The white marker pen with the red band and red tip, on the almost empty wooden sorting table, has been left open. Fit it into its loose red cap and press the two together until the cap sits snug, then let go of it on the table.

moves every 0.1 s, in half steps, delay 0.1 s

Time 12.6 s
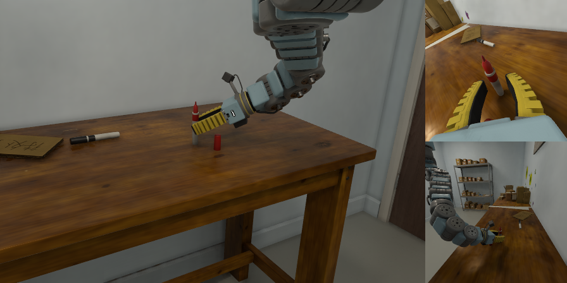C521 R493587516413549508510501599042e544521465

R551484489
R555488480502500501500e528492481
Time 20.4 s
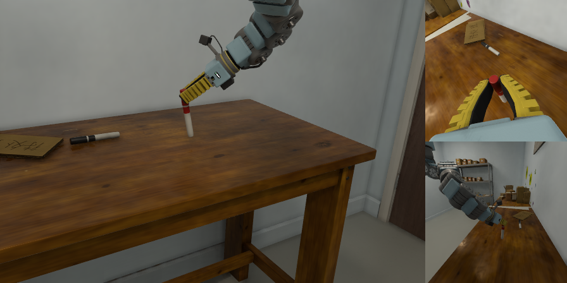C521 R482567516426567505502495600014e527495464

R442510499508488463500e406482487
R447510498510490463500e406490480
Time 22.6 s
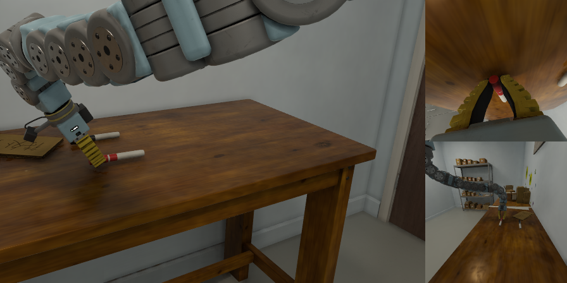C521 R436596472542587525449500586014e443523413

hold
hold
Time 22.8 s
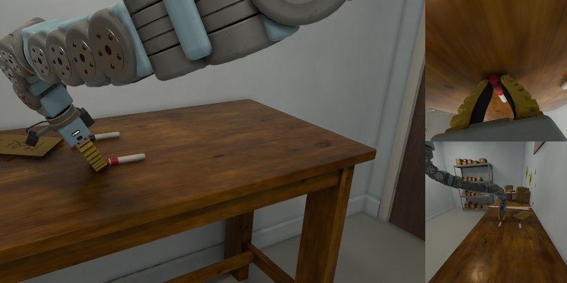C521 R436598472542587525449500586014e443524414

hold
R500502500500500500534
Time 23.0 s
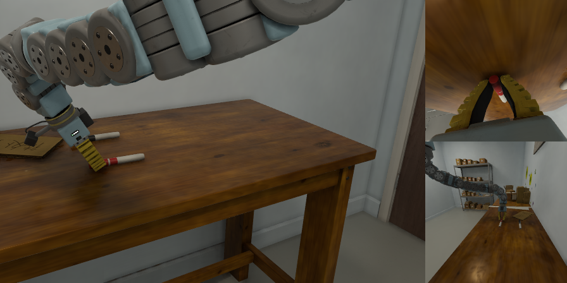C521 R435598472542587525449500586014e443524414

R500502500
hold
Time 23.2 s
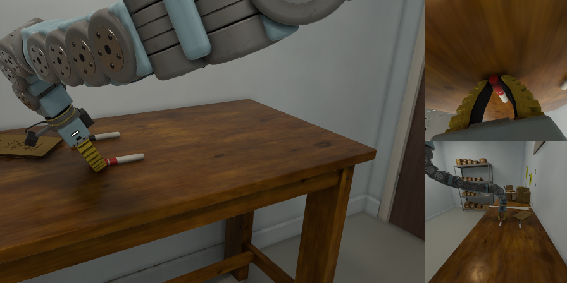C521 R435598472542587525449500586024e443524414

hold
R500498500
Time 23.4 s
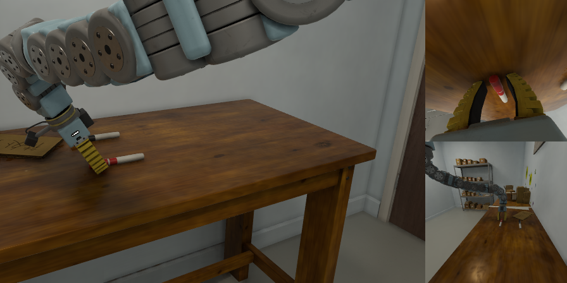C521 R435598472542587525449500586042e443524414

R498482499
R494466498500500500540e496482493
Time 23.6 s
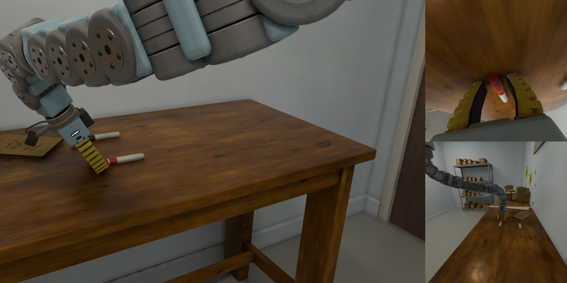C521 R435598472542587525449500586042e443524414

R491454495500500500540e484462489
R488446490499500498540e475440487
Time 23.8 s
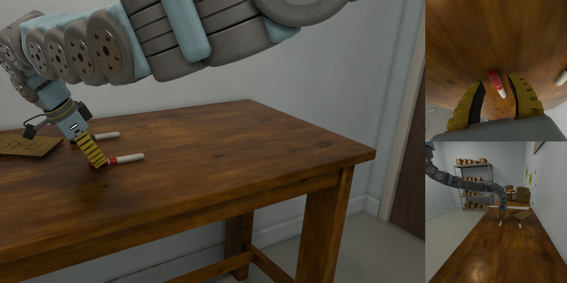C521 R435593472541587525449499586058e443522413

R479438486499500498525e471440486
R474436482e478454483
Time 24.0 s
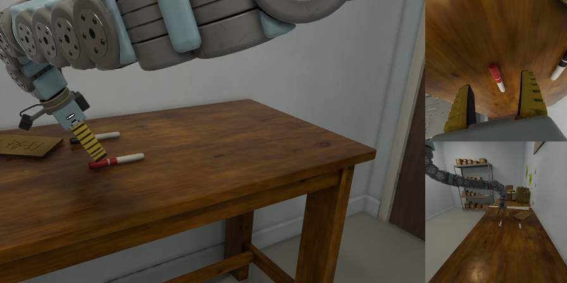C521 R433587471542587525448500586091e440516412

R478444483e479456486
R480456488e477446492
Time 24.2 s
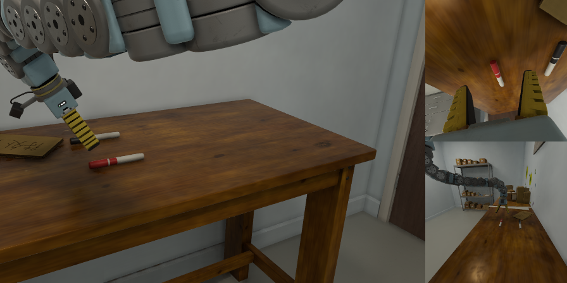C521 R430579469542587525448500586092e437508409

R487474494e482458497
R495490496500500500500e492480498
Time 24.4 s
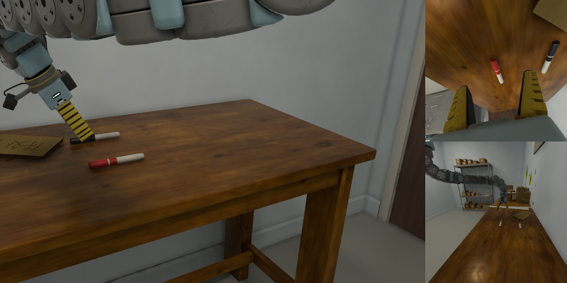C521 R428575468542587525448500586092e434503408

hold
hold
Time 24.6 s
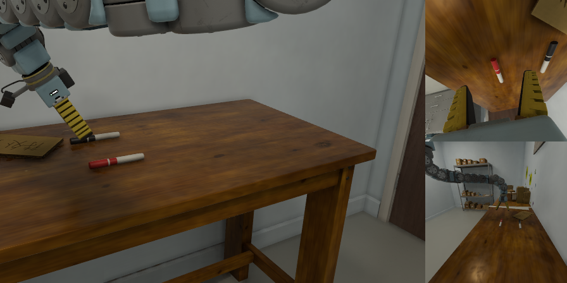C521 R428575468542587525448500586092e434502408

hold
hold
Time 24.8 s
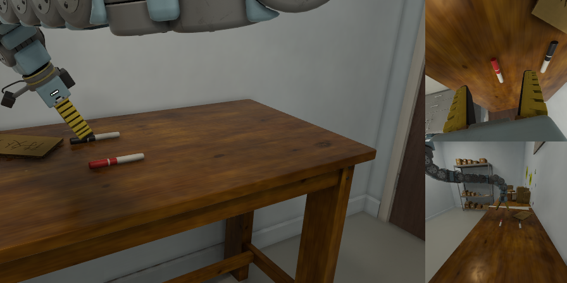C521 R428575468542587525448500586092e434502408

hold
hold
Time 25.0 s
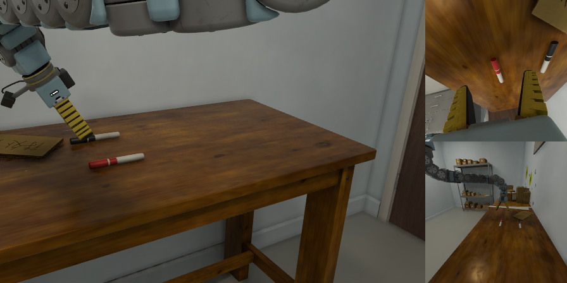C521 R428575468542587525448500586092e434502408

hold
hold
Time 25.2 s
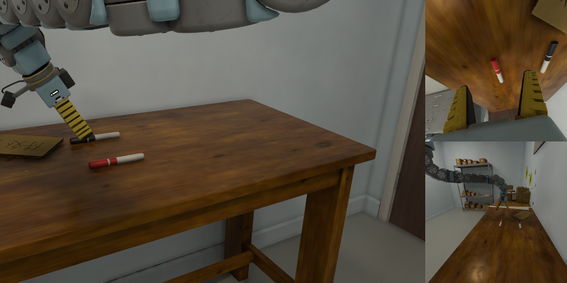C521 R428575468542587525448500586092e434502408

hold
hold
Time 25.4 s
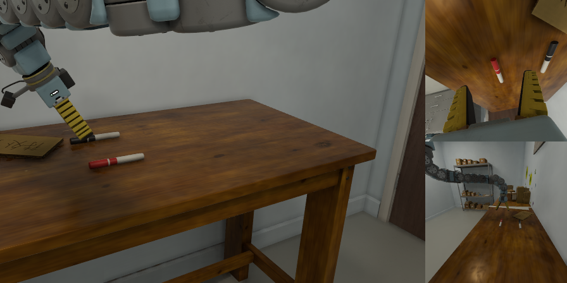C521 R428575468542587525448500586092e434503408

done
